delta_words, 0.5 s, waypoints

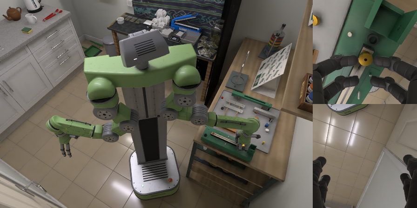R -593 1197 616, 0 100 0, -14 0 -99, 126, tips 18 -74 147, 18 74 147, -18 74 147, -18 -74 147. L 509 1263 627, 0 100 0, -11 0 -99, 21, tips 18 19 130, 18 -18 130, -18 -16 129, -18 17 129. Base. Camera 1341, -3 79 62, 100 4 0

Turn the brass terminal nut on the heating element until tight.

R right 0r500500500 L near 3 ccw 10 close 4t500496501i500503501m500500503r500500502
